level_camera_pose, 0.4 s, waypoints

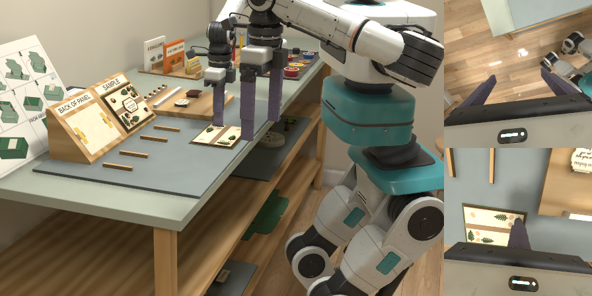R 0 596 1772, -1 100 0, 32 0 95, 0. L 87 419 1230, 0 100 0, 44 0 90, 126. Base. Camera 626, 1 36 93, 100 -2 0
R500649693499600500532500595000 L522605558500600500544500590126 B500500500

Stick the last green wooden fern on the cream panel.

R498641698500600500531500595040
